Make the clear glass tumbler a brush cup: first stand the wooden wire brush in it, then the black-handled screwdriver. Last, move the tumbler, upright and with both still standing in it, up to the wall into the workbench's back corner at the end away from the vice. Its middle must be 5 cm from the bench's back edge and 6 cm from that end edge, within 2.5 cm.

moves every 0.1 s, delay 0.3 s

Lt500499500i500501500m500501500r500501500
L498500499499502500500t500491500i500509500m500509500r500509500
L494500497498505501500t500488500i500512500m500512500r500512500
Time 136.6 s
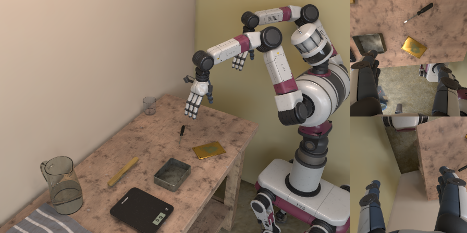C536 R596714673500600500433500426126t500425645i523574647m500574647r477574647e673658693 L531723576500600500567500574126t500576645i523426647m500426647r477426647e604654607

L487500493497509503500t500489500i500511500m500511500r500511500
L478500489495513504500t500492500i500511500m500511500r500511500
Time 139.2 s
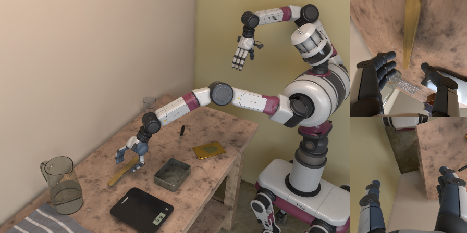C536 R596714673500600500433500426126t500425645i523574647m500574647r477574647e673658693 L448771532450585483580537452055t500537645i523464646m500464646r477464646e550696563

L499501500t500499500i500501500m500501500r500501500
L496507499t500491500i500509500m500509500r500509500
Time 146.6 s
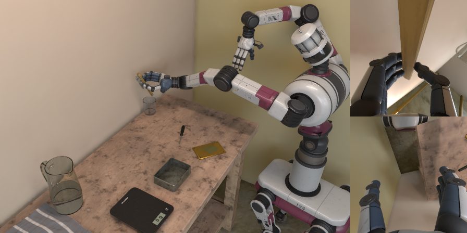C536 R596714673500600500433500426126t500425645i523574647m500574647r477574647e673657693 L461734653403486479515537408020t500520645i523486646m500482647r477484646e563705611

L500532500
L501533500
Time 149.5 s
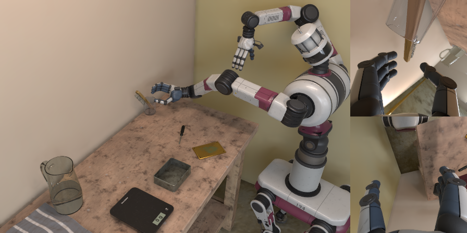C536 R596714673500600500433500426126t500425645i523574647m500574647r477574647e673658693 L476755654404496471524543413051t500535645i523467646m500466647r477466646e565711616

L516496482512493484500
L515497482513494484500
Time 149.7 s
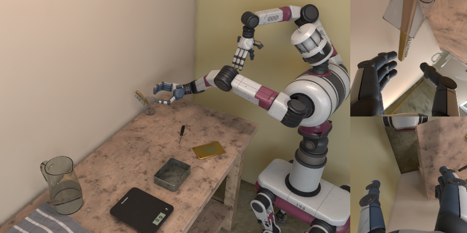C536 R596714673500600500433500426126t500425645i523574647m500574647r477574647e673658693 L479754651406509468532547418051t500535645i523467646m500466647r477466646e563704611

L515497482513494484500
L515497482512494484500
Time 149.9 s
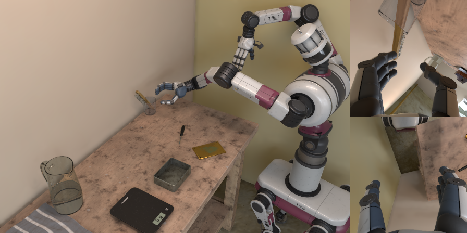C536 R596714673500600500433500426126t500425645i523574647m500574647r477574647e673658693 L483754648409522465541550424051t500535645i523467646m500466647r477466646e562698606

L515499482512494484500
L515501482512494484500
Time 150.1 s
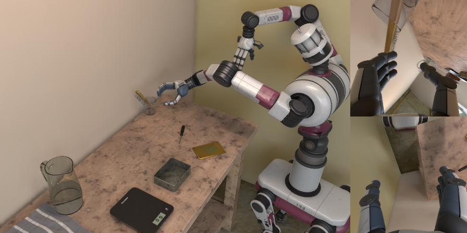C536 R596714673500600500433500426126t500425645i523574647m500574647r477574647e673658693 L486753644414535464550551430051t500535645i523467646m500466647r477466646e560693600

L515503482512494484500
L515506482512494484500
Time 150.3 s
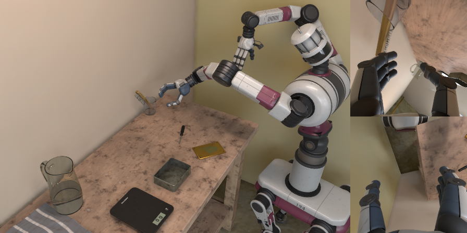C536 R596714673500600500433500426126t500425645i523574647m500574647r477574647e673658693 L489753640420548464558551437051t500535645i523467646m500466647r477466646e559689594

L515509482512494484500
L515513481512494484500
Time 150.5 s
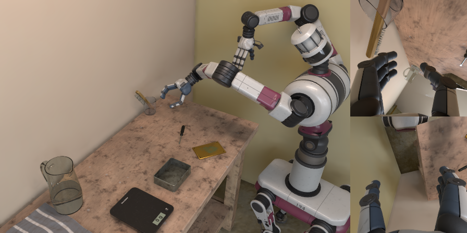C536 R596714673500600500433500426126t500425645i523574647m500574647r477574647e673658693 L493753637427560466566550444051t500535645i523467646m500466647r477466646e557687587

L515515481512494484500
L514518481512493484500
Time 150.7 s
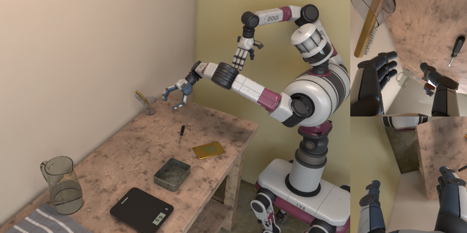C536 R596714673500600500433500426126t500425645i523574647m500574647r477574647e673658693 L496755633436570469574546451051t500535645i523467646m500466647r477466646e556686580

L514521481512494485500
L515524481512494485500
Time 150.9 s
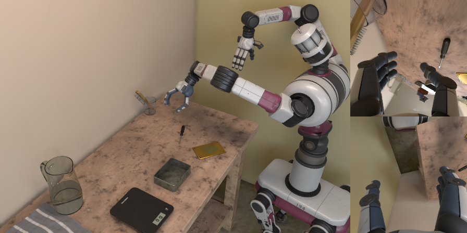C536 R596714673500600500433500426126t500425645i523574647m500574647r477574647e673658693 L500757629445579473581541458051t500535645i523467646m500466647r477466646e554686573

L515524481512494484500
L513522483512494484500
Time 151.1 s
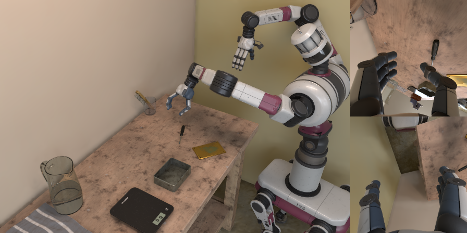C536 R596714673500600500433500426126t500425645i523574647m500574647r477574647e673658693 L503761625456587478587535465051t500535645i523467646m500466647r477466646e553688566

L511519485512495485500
L508514489510496487500
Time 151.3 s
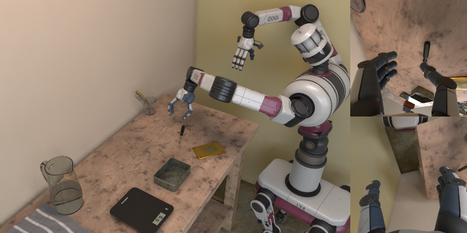C536 R596714673500600500433500426126t500425645i523574647m500574647r477574647e673658693 L506766622466593484591529472051t500535645i523467646m500466647r477466646e552691559

L504509493507496490500
L502504497504498495500
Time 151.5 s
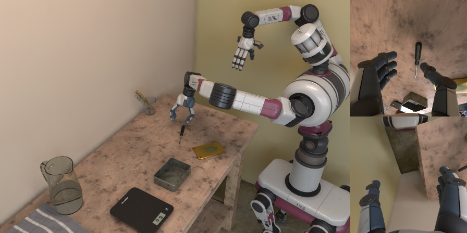C536 R596714673500600500433500426126t500425645i523574647m500574647r477574647e673658693 L509771618477597491595520478051t500535645i523467646m500466647r477466646e551694552

hold
L500500500
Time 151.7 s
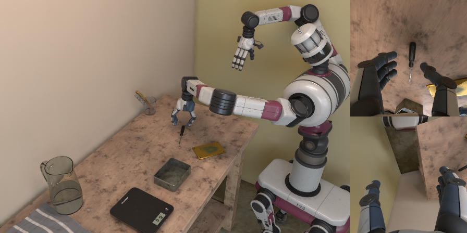C536 R596714673500600500433500426126t500425645i523574647m500574647r477574647e673658693 L512775616489599500598511483051t500535645i523467646m500466647r477466646e551699545

hold
hold
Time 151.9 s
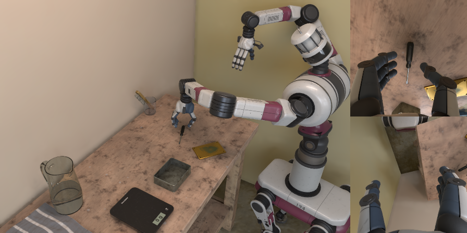C536 R596714673500600500433500426126t500425645i523574647m500574647r477574647e673658693 L512775615491600501598509484051t500535645i523467646m500466647r477466646e551699545

Lt500503501i500496501m500498501r500496501
Lt500512503i500482502m500488502r500482502
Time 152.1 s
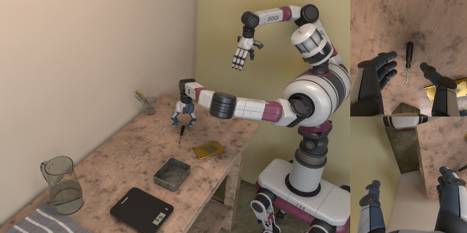C536 R596714673500600500433500426126t500425645i523574647m500574647r477574647e673658693 L512775615491600502598509484051t500535645i523467646m500466647r477466646e551699544

Lt500523503i500461499m500474502r500461500
Lt500533500i500446489m500467499r500446489
Lt500530498i500457487m500472498r500452482
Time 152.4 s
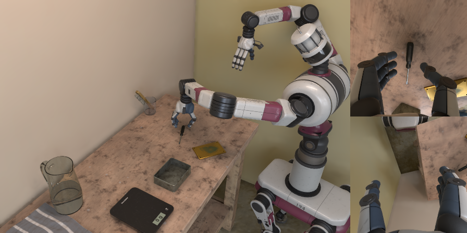C536 R596714673500600500433500426126t500425645i523574647m500574647r477574647e673658693 L512775615491600502598509484052t500536645i523466647m500466647r477466646e551699544

Lt500521496i500473487m500484497r500475487
Lt500510497i500486490r500487491
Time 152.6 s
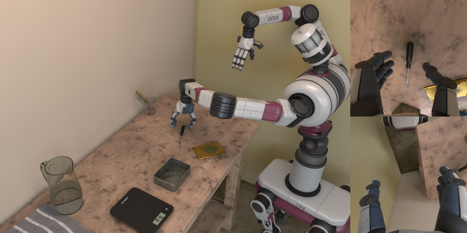C536 R596714673500600500433500426126t500425645i523574647m500574647r477574647e673658693 L512775615491600502598509484074t500545648i523448649m500454649r477448649e551699544

Lt500505498r500493494
Lt500503499i500496496m500499500
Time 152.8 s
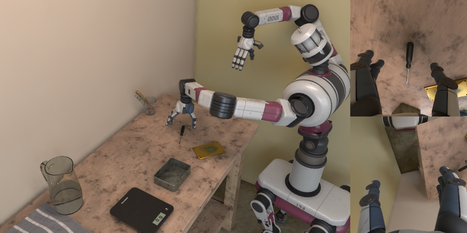C536 R596714673500600500433500426126t500425645i523574647m500574647r477574647e673658693 L512775615491600502598509484115t500565648i523413641m500433648r477412640e551699544

Lt500493499i500496496m500509500r500498498
Lt500488500m500512500
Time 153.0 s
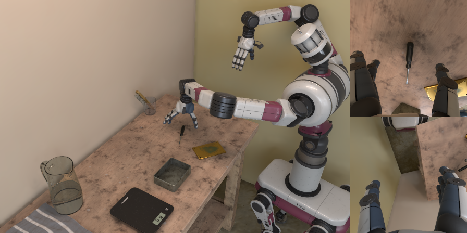C536 R596714673500600500433500426126t500425645i523574647m500574647r477574647e673658693 L512775615491600502598509484126t500573646i523402633m500427647r477401632e551699544

Lt500489500m500511500
Lt500491499m500511499
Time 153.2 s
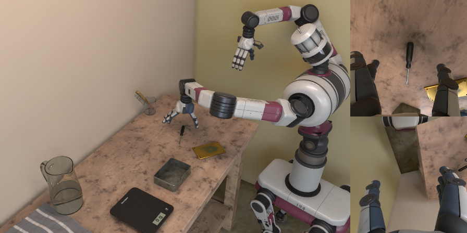C536 R596714673500600500433500426126t500425645i523574647m500574647r477574647e673658693 L512775615491600502598509484126t500575645i523402633m500426647r477401632e551699544

Lt500493500m500511500
Lt500493500m500512500
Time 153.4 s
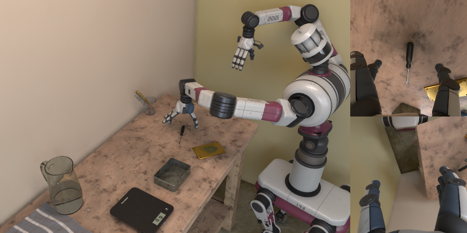C536 R596714673500600500433500426126t500425645i523574647m500574647r477574647e673658693 L512775615491600502598509484116t500568645i523402633m500435647r477400632e551699544

Lt500493500m500512499
Lt500493500m500512495
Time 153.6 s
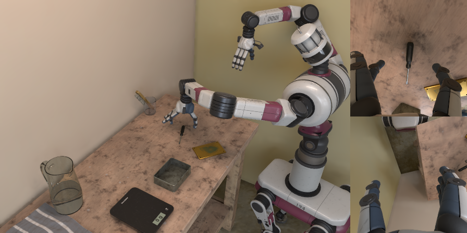C536 R596714673500600500433500426126t500425645i523574647m500574647r477574647e673658693 L512775615491600502598509484105t500563645i523402633m500440647r477400631e551699544

Lt500492499m500512489
Lt500492500m500513486
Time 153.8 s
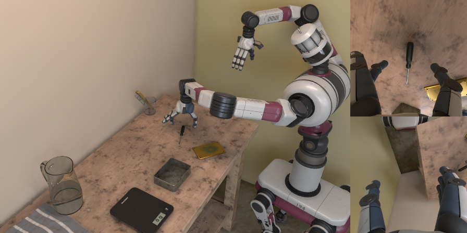C536 R596714673500600500433500426126t500425645i523574647m500574647r477574647e673658693 L512775615491600502598509484093t500559645i523402633m500448647r477400631e551699544

Lt500491498m500511489
Lt500491494m500511494
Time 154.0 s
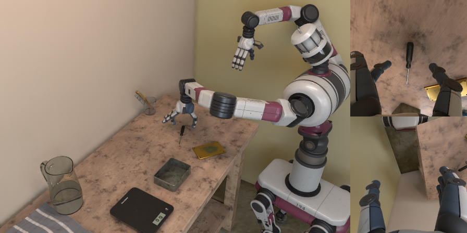C536 R596714673500600500433500426126t500425645i523574647m500574647r477574647e673658693 L512775615491600502598509484081t500555645i523402633m500456645r477400631e551699544

Lt500490491m500509498
Lt500490489m500505500
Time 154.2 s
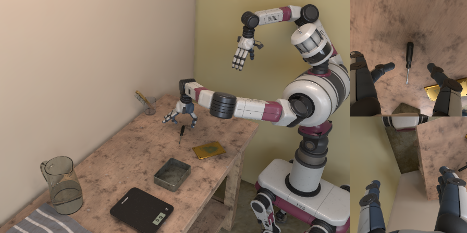C536 R596714673500600500433500426126t500425645i523574647m500574647r477574647e673658693 L512775615491600502598509484068t500551645i523402633m500465636r477400631e551699544

Lt500488488m500503500
Lt500490492
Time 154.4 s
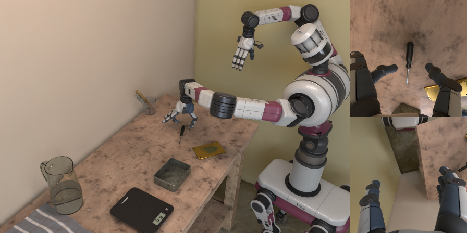C536 R596714673500600500433500426126t500425645i523574647m500574647r477574647e673658693 L512775615491600502598509484056t500545643i523402633m500471631r477400631e551699544

Lt500492496
Lt500494499m500501500
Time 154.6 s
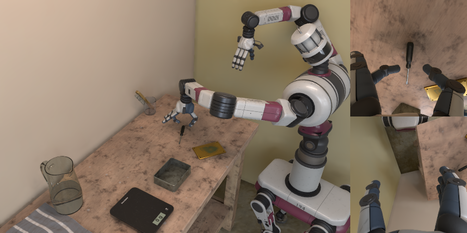C536 R596714673500600500433500426126t500425645i523574647m500574647r477574647e673658693 L512775615491600502598509484042t500536635i523402633m500476631r477399631e551699544

Lt500495500
Li500496496r500497497
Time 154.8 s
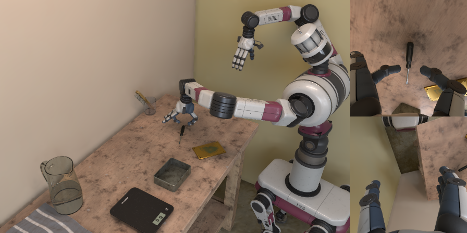C536 R596714673500600500433500426126t500425645i523574647m500574647r477574647e673658693 L512775615491600502598509484036t500531630i523402633m500477631r477399631e551699544

L500501500
L500502500
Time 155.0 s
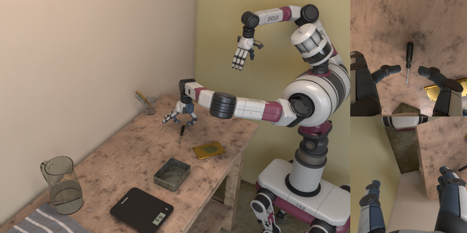C536 R596714673500600500433500426126t500425645i523574647m500574647r477574647e673658693 L512775615491600502598509484032t500527628i523402633m500477631r477399631e551699544

L500503500
L500504500
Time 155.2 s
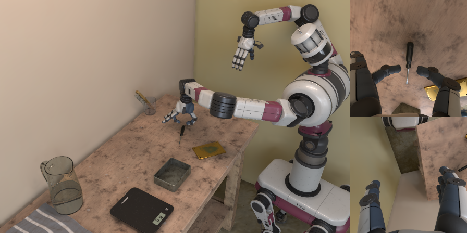C536 R596714673500600500433500426126t500425645i523574647m500574647r477574647e673658693 L512775615491600502598509484030t500525629i523402633m500478631r477399631e551699544

L499505500i500496496
L499505500
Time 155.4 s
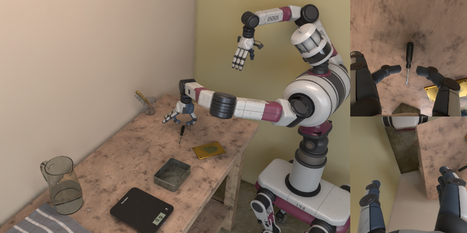C536 R596714673500600500433500426126t500425645i523574647m500574647r477574647e673658693 L512776615491600502598509484029t500525629i523402634m500478631r477399631e551699544

L499506500
L500507500
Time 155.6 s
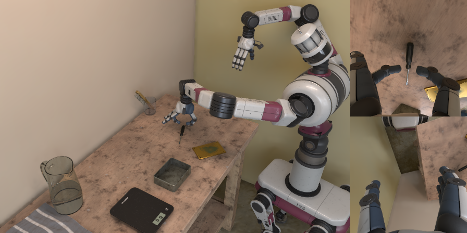C536 R596714673500600500433500426126t500425645i523574647m500574647r477574647e673658693 L512776615491600502598509484029t500524629i523403634m500478631r477399631e551700545

L500508500
L499508500i500496497
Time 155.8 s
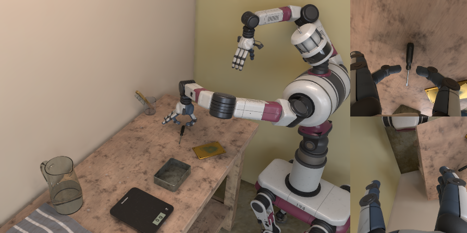C536 R596714673500600500433500426126t500425645i523574647m500574647r477574647e673658693 L512777615491600502598509484029t500524629i523403634m500478631r477399631e551700545

L499509500
L499511500
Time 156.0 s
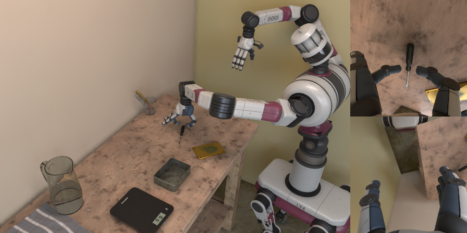C536 R596714673500600500433500426126t500425645i523574647m500574647r477574647e673658693 L512779615491600502598509484028t500524629i523403634m500478631r477399631e550700545

L499512500i500496496
L499511500
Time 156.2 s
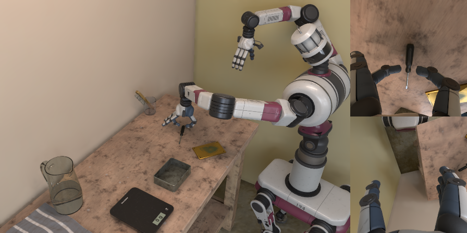C536 R596714673500600500433500426126t500425645i523574647m500574647r477574647e673658693 L511781615491600502598509484028t500524629i523402633m500478631r477399631e550701546

L499511500i500496497
L499511500i500497498
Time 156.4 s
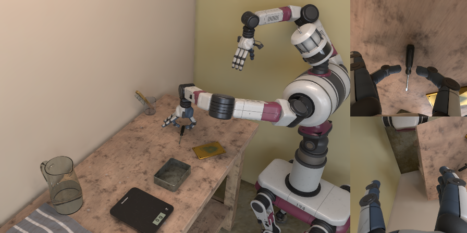C536 R596714673500600500433500426126t500425645i523574647m500574647r477574647e673658693 L511783615491600502598509484028t500524629i523401632m500478631r477399631e550702546

L499509501i500497497
L500505501
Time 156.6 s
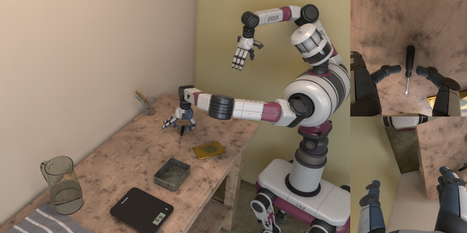C536 R596714673500600500433500426126t500425645i523574647m500574647r477574647e673658693 L511785615491600502598509484028t500524629i523401632m500478631r477399631e550703546

L500503500i500498498
hold
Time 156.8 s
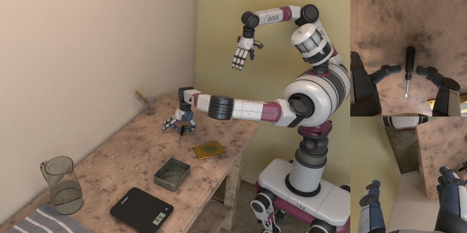C536 R596714673500600500433500426126t500425645i523574647m500574647r477574647e673658693 L511787615491600502598509484028t500524629i523398630m500478631r477399631e549704547

hold
hold
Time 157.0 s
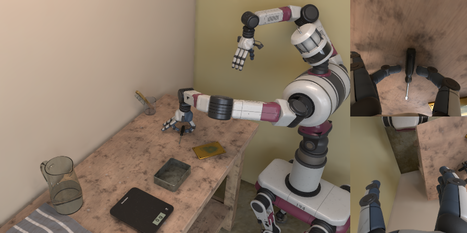C536 R596714673500600500433500426126t500425645i523574647m500574647r477574647e673658693 L511789616491600502598509484028t500524629i523400631m500478631r477399631e549704547

Lt500495500i500498498m500505500r500498498
hold
